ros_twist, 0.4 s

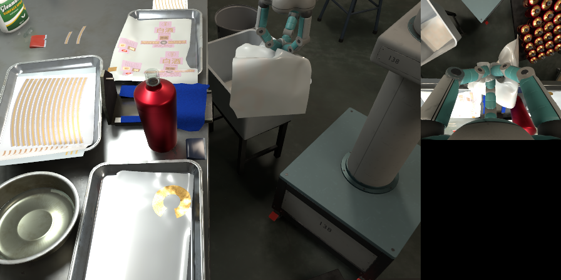R 367 -237 924, -2 2 -100, 96 29 -1, 2, tips 0 -11 175, 10 4 174, -10 5 174. Camera 989 143 1428, -46 -46 -76, -70 71 0

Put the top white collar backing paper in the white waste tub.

twist: {linear: {x: -0.181, y: -0.138, z: -0.061}, angular: {x: 0.02, y: 0.01, z: 0.02}}
gripper: {position: 0.008}
thumb: {thumb_x: 0.000, thumb_y: 0.000, thumb_z: 0.000}
index: {index_x: 0.000, index_y: 0.000, index_z: 0.000}
middle: {middle_x: 0.000, middle_y: 0.000, middle_z: 0.000}
